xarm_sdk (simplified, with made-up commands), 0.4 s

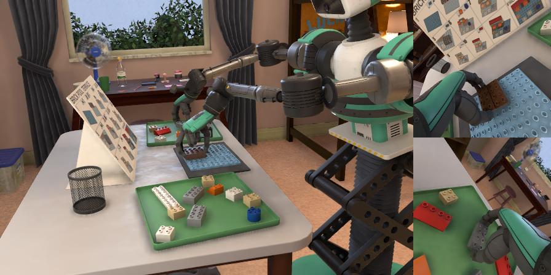R 488 -575 28, -1 0 -100, 36 -93 0, 62, tips 15 9 124, 24 85 125, 6 86 125, -10 41 66, -22 40 59. L 543 -172 42, -1 0 -100, -100 4 1, 57, tips 15 -12 124, 23 -84 125, 6 -84 125, -10 -42 56, -22 -42 51. Base. Camera 831 966 459, -26 -92 -30, -96 29 -4
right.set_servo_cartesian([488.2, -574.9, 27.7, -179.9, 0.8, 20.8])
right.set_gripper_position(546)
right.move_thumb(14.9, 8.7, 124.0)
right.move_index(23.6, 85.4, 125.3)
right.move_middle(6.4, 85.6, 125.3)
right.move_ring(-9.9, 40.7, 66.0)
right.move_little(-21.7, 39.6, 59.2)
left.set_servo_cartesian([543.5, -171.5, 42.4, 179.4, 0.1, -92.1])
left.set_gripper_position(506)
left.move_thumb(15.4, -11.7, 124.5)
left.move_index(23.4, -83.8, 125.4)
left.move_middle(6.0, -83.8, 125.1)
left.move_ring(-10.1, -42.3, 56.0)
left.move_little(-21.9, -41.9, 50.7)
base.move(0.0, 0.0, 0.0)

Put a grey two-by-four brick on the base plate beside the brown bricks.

right.set_servo_cartesian([488.4, -574.9, 27.8, -179.9, 0.7, 20.8])
right.set_gripper_position(385)
right.move_thumb(16.9, 41.7, 118.1)
right.move_index(22.7, 69.4, 124.4)
right.move_middle(6.4, 70.6, 122.3)
right.move_ring(-9.9, 40.7, 63.0)
right.move_little(-20.6, 39.6, 56.2)
left.set_servo_cartesian([542.5, -170.9, 28.5, 179.4, 0.1, -92.1])
left.set_gripper_position(374)
left.move_thumb(19.2, -53.6, 112.4)
left.move_index(21.7, -61.9, 122.4)
left.move_middle(6.0, -61.0, 119.3)
left.move_ring(-10.4, -42.1, 56.2)
left.move_little(-21.6, -41.9, 50.5)
